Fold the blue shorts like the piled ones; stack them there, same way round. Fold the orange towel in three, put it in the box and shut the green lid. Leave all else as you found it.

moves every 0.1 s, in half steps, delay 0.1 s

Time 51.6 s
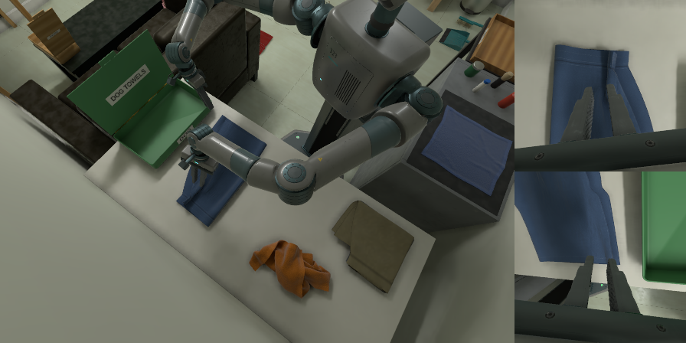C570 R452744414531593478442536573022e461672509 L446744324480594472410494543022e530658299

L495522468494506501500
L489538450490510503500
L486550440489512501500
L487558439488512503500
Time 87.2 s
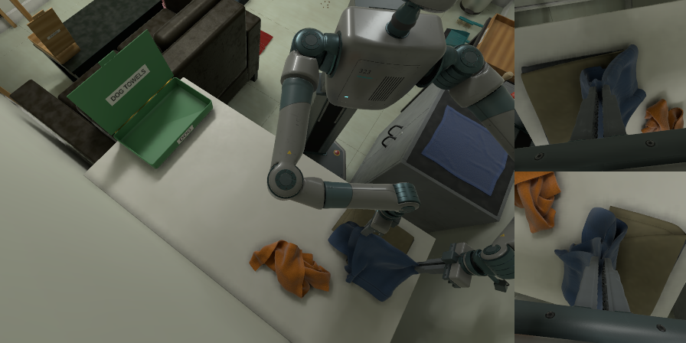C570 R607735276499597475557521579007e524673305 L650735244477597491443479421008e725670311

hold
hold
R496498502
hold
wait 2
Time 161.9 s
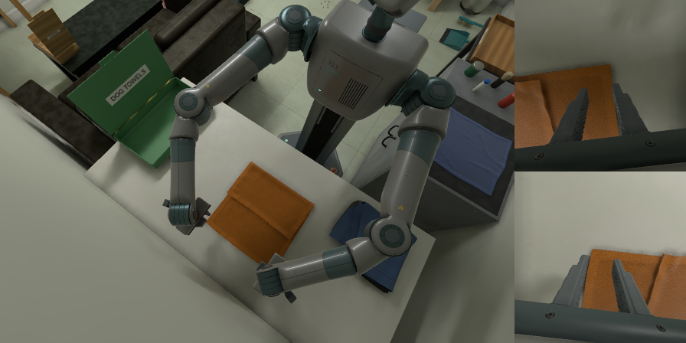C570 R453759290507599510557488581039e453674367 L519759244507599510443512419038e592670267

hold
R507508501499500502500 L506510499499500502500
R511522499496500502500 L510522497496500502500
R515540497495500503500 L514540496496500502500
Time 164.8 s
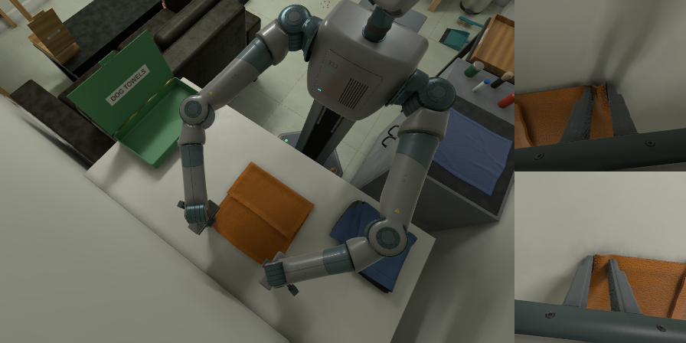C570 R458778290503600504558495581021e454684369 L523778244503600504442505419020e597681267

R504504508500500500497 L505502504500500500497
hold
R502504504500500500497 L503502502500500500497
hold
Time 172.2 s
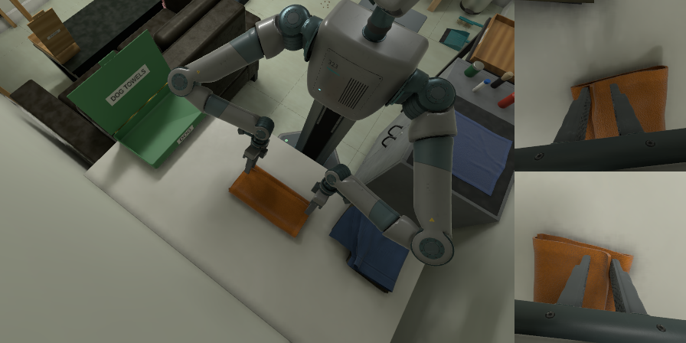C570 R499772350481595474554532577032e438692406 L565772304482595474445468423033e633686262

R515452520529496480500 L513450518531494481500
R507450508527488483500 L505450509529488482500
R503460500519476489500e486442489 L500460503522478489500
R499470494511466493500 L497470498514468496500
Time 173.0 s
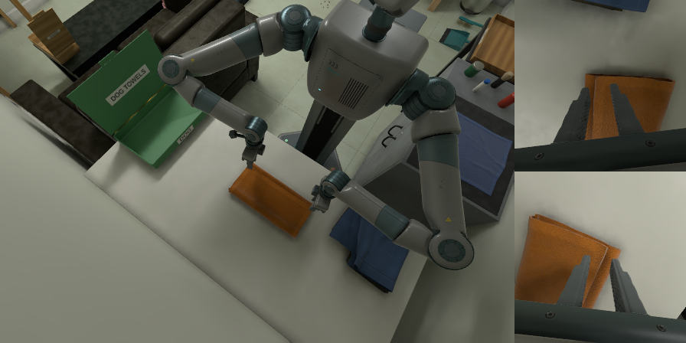C570 R500762352496599490534511593032e434677405 L566762306495600494466493406033e634675259

R493490489500458500500 L495490491506456502500
R492490491500456500500 L495490491506458502500
R492492491500456500500 L495490491507458501500
R493492492500456500500 L493492489507458501500
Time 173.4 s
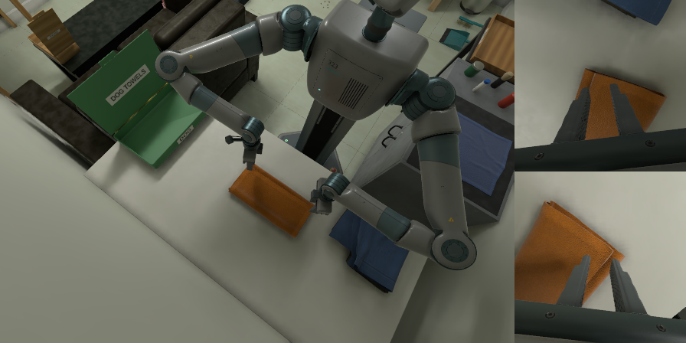C570 R499760350499599489510511599032e433674405 L565760304496600496490496401033e636675259

R493492489500458500500e496472499 L493494489506458499500
R492492488500458500500 L493494489504456501500
R492492488500458500500 L493494489506456502500
R492494491500456500500 L493494487506456502500
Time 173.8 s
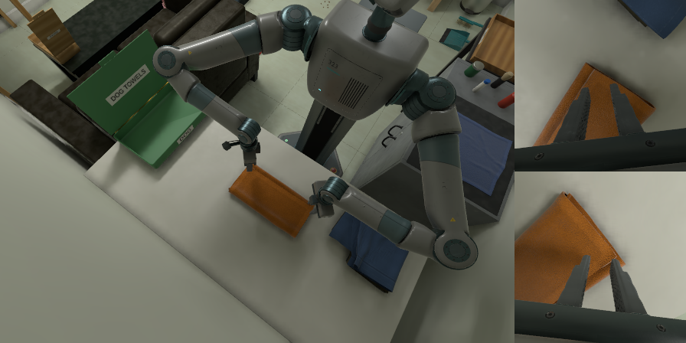C570 R498759348502599490485510598032e432670406 L564759302496600499515500401033e637676260

R492494488500456500500 L493494487506458502500
R492494488500456500500 L493494487506458502500
R490494487500458500500 L491496485506458502500e507500501
R488496486500458500500 L491496485506458502500
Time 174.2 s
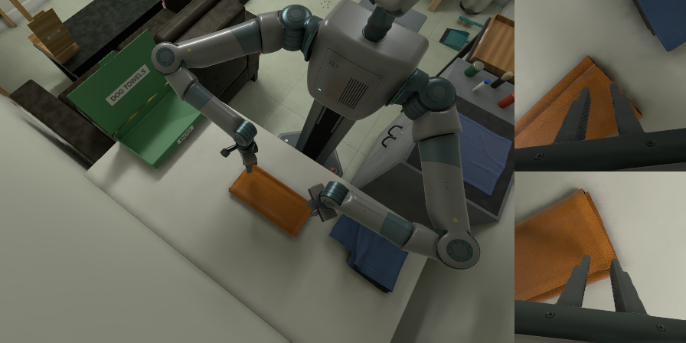C570 R496758346504599490461510591032e432666406 L563759300495600502539504408033e640677260

R487496487500458500500 L490496484504456501500
R487496487500456500500e501480493 L490496484506456499500
R487496487500456500500e502482491 L490496484507456501500
R488498486500458500500e502482488 L491496483506458502500
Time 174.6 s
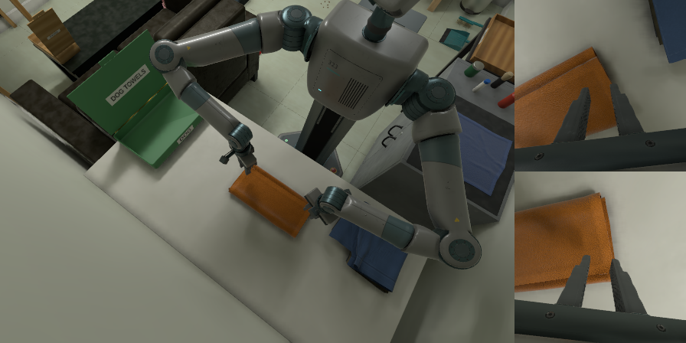C570 R494758344506599492440510579032e432664406 L561758297494600504560507421033e641677260

R488498486500460500500 L491496483506460502500
R487498487499464502500 L491498485504464501500
R490496490500470500500 L492498488504470501500
R492498494500478500500 L493498489502478501500
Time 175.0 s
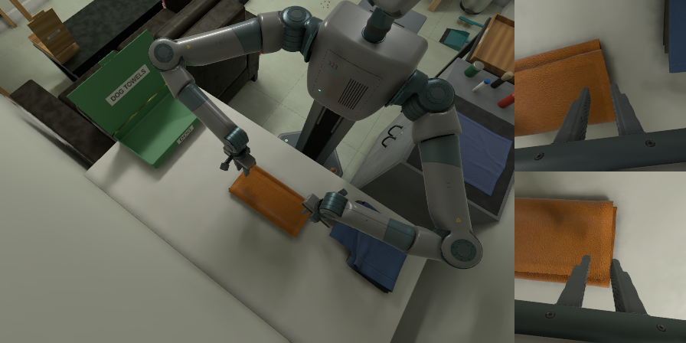C570 R492758341508599493424510564032e432661404 L559758294492600506577510436033e643679260

R495498496500486500500 L497498495502486501500
hold
hold
hold
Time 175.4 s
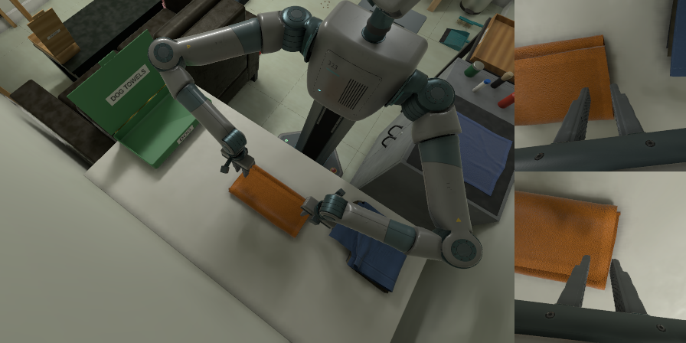C570 R491758340508599494419510557032e432660404 L558758293491599506581511443033e643679261

hold
R502510501500500500518 L498512503500500500518
R503524500 L496524505
R504542501 L495542506
R504554501 L492552507e487528507
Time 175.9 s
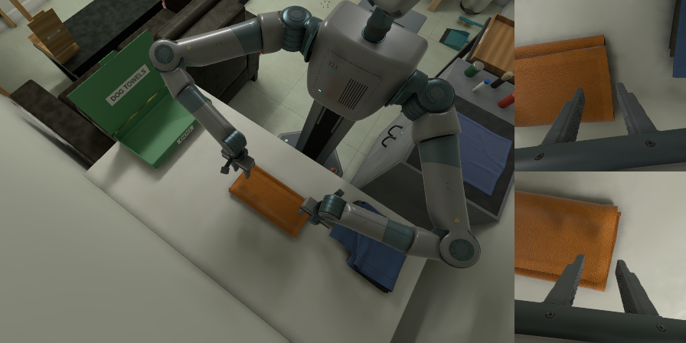C570 R491760340508599494419510557050e432661403 L558760293491599506582511443051e643680261

R503560502 L495560506e485530509
R502562501 L495562506
R502558501 L499558504
R502554501 L500554503
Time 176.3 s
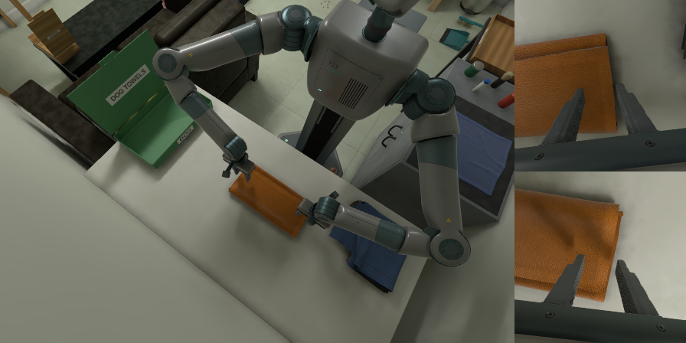C570 R491770340509599494419510557050e433667402 L557770294492599506582510443051e641685262

R502542501 L500542500
R500534503 L502532501
L502518501
hold
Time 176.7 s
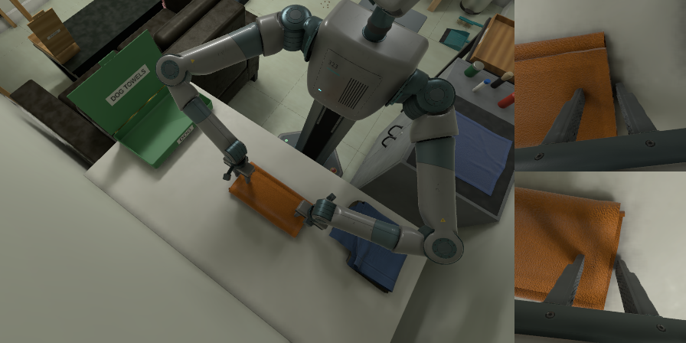C570 R491777340509599494419510557051e434672401 L557777294491599506581511443051e641690263

hold
hold
R502506501498500496497 L500504503503500502497
R503506500493500492496 L498506503505500507496
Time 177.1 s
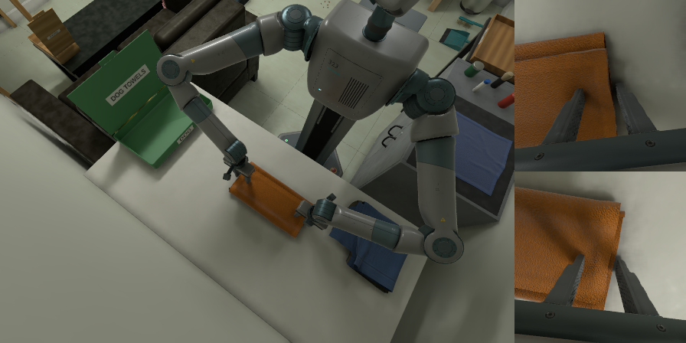C570 R491777340509599494419511557049e434673401 L557778294491599506581511443051e641690264

R506506499495500493497 L496506505505500507500
R508504496 L495504506502500504497
R509504495500500500497 L491504508
R512504494 L491504508500500500497
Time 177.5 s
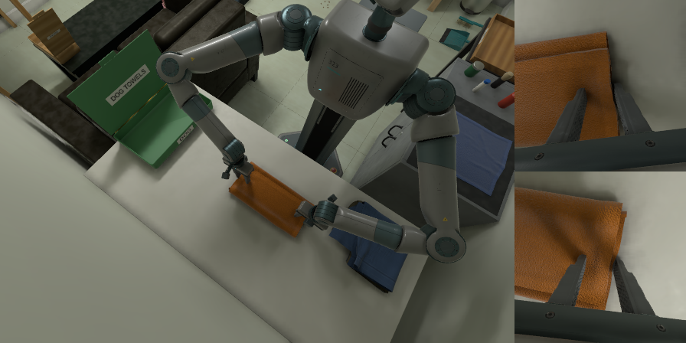C570 R492778339513599491419516556042e434674404 L556778295487599509581516443044e643691264

R512504494500500500497 L490502510
R511502496 L494502508500500500497
R510502497500500500497 L494502508
R507502498 L495502506500500500497
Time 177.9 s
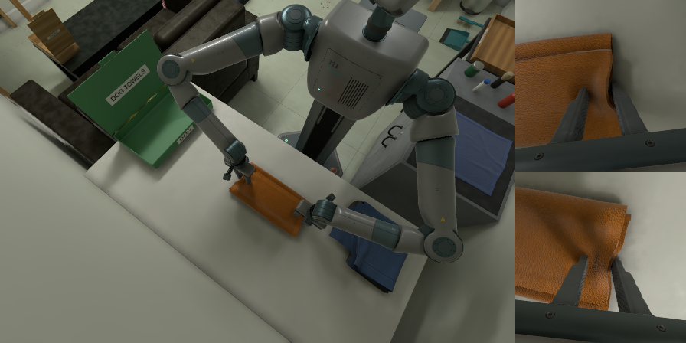C570 R493778338513599490419516556037e434674403 L554778296487599509581516443038e642691264

R506502499502500501497
L499502504501500498497
R502504501502500501497 L500502503
L502502501498500499497
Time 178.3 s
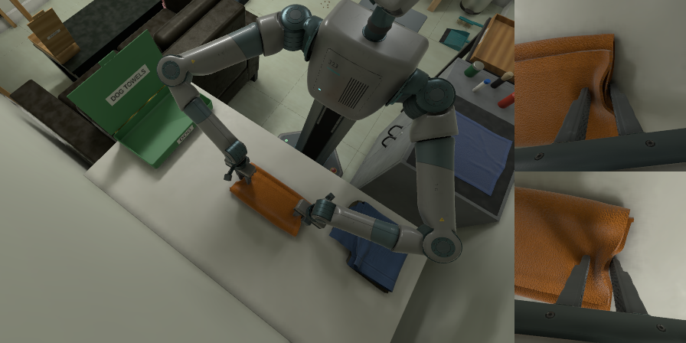C570 R494777338513599491419516556031e434674402 L553778296487599509581516443032e641691264

R502504501500502500497 L502502501498500499500
L504504501498500499497
R500504503502500501497
R500504503502500501500 L504504501500500497497
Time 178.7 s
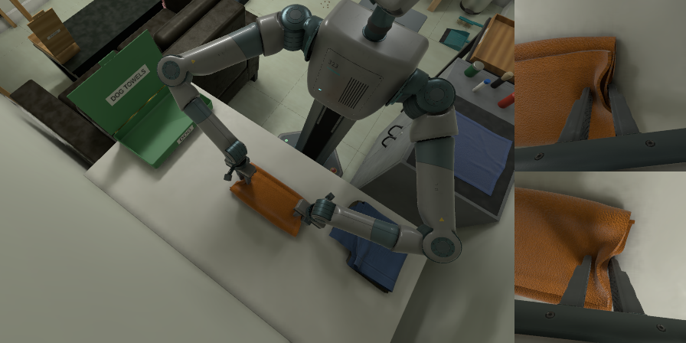C570 R494777338513599490419516557026e434674402 L553778296486599509581516443026e641691264

R499504504502500501497
L503504500500500497497
R499504504502500501497
L504504501498500499497
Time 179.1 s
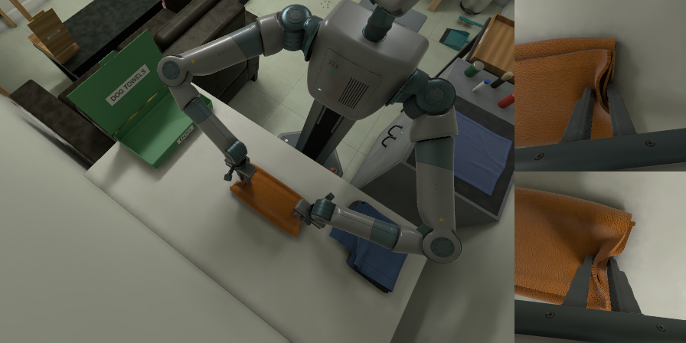C570 R494777338513599490419516556022e434674402 L553777296487599509581516443022e641691264

R499506504502502501497
L504504501498500499497
R499506504502500501490 L504504501500500497490
R499506504502500501490 L504504501500498497491
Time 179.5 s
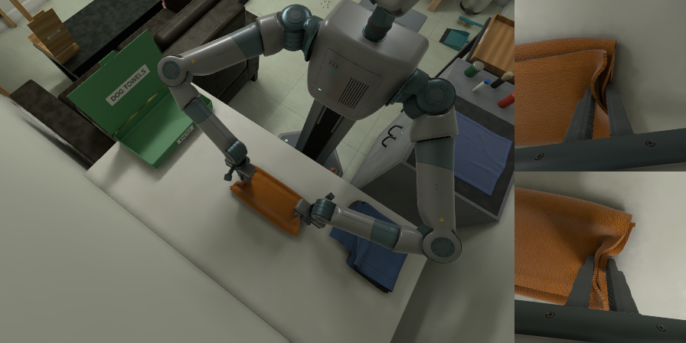C570 R494777337513599490419516557014e434674402 L553777296486599509580516443013e641691264

R499506504502500501493 L503506500500498497494
R499506504502500501493 L503506500500500500494
R499506504502500501494 L504506501500500500495
R499508504502500501495 L506506499498500499495
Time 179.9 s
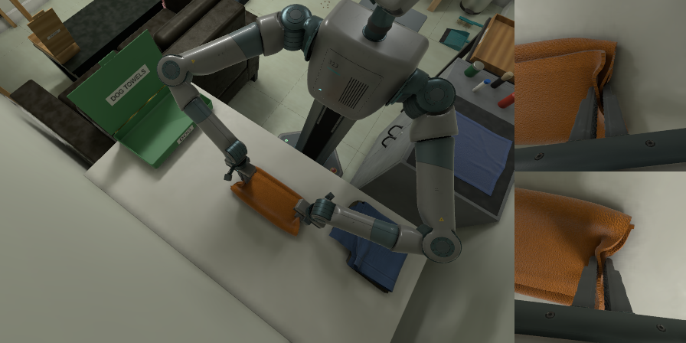C570 R494777338513599490419517556011e434674402 L553777296486599509581516443010e640691264

R499508504502500501495 L506506499500500497495
hold
hold
hold
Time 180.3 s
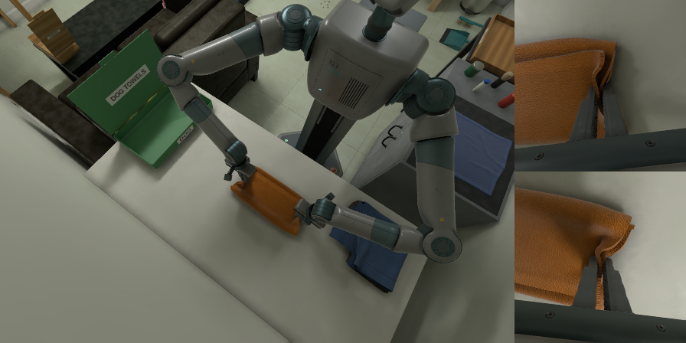C570 R494777337514599490419517556010e434674402 L553777296486599509581517443009e641691264

R499494504e501490493 L504492501e492490497
R499478504 L503476502e492482494
R500458503 L502456501e493470489
R502442501 L502440501
R503430500 L503430500
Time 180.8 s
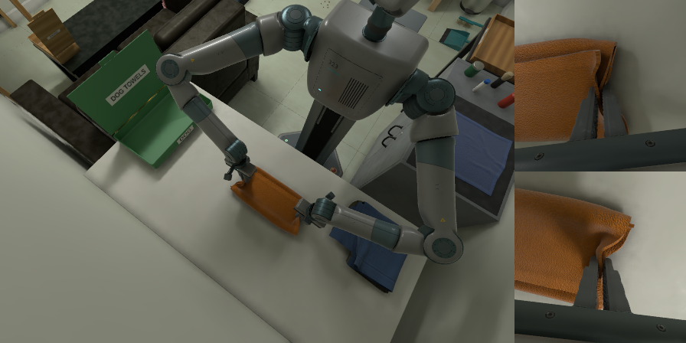C570 R494774337513599490419516556008e434672402 L553774296487599509581516443009e640689263

R501424498 L502426497
R500428497 L502430497
R499434494 L501434493
R501446496 L502446494
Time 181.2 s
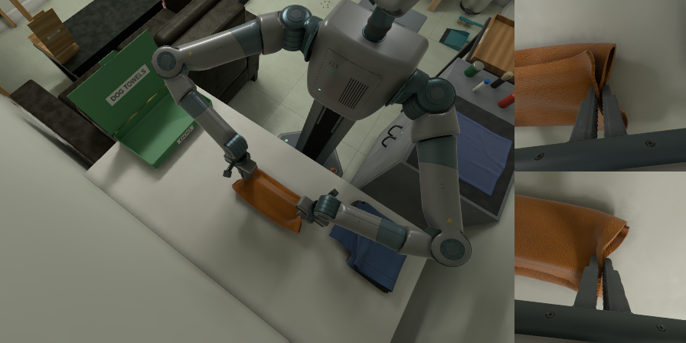C570 R495763337513599490419516556008e433665402 L553763296487599509581516443008e640683261

R500458497 L502458494
R500474500 L502474497
hold
hold
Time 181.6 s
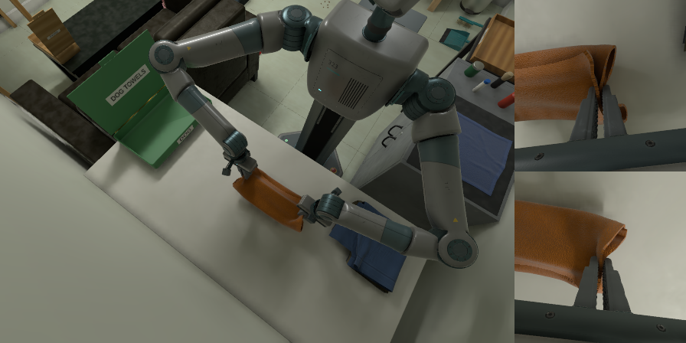C570 R495756336513599491419516556008e432661402 L553756295487599509581516443008e641679261

hold
hold
hold
hold
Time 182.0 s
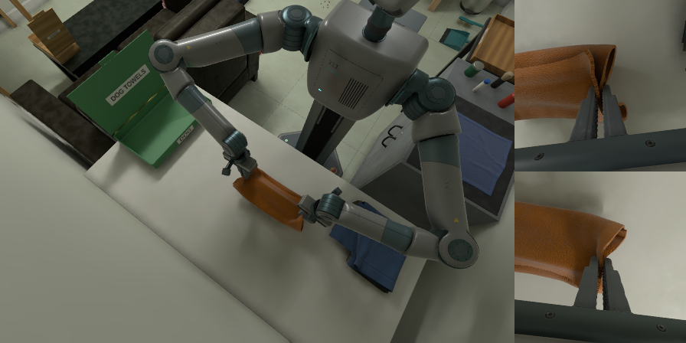C570 R494755336513599491419516556008e432661402 L553755295487599509581516443008e641679261

hold
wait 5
R500494503500506500500 L495494491500506500500
R502488504500512500500 L486488479500512500500
R502480504500520500500e500488500 L475480464500518500500
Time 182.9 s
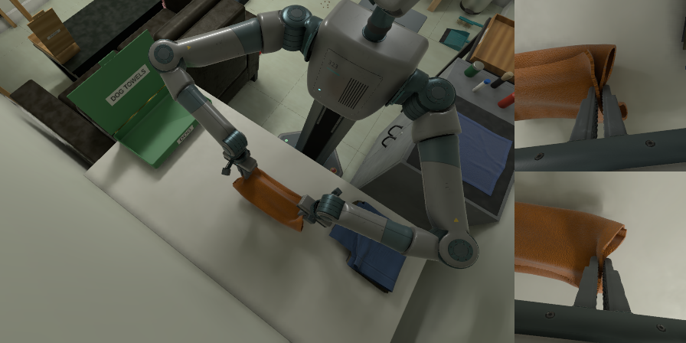C570 R495755336513599490420516558008e432661402 L552755294487599510580516442008e641679260

R505476504502524501500 L468476457500524500500
R505474504502526501500 L462474452497526500500
R506472502500528500500 L460472450497528500500e461476494
R506472502500528500500 L457472451497530500500e458474495
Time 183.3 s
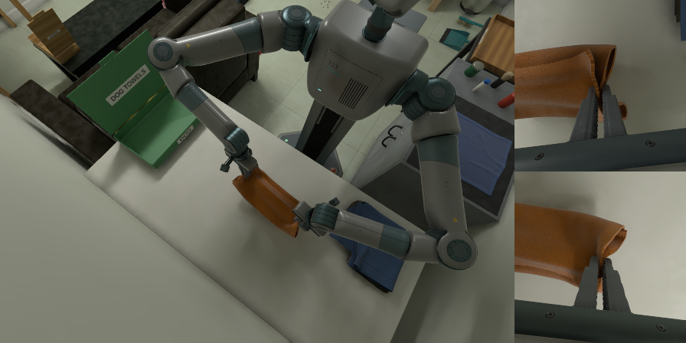C570 R495752336511599489428516568008e432659403 L547752287489599511572516433008e637676260

R509474502500528500500 L457472451499530502500e457478496
R510476500500530500500 L456474452499530502500e451478497
R511476499500530500500 L455476454499530502500e450482499
R512476497500530500500 L452476454499530502500e446484500
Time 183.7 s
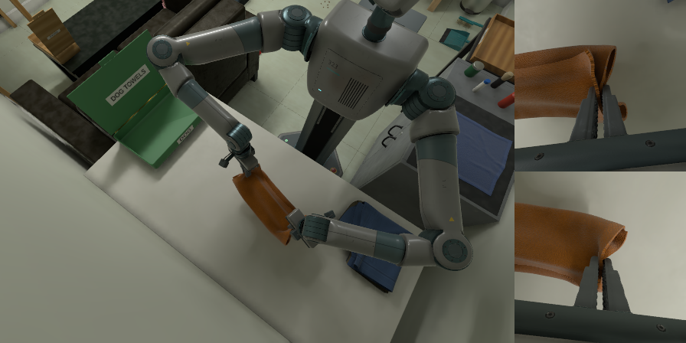C570 R496748336510599487440516578008e432657402 L539748279491599513560516422008e631673259

R511476496502530501500 L452476454497530500500
R512478494502530501500 L451478456497530500500
R515480494500530500500 L452478457497530500500
R516482492500528500500 L451482459499530502500
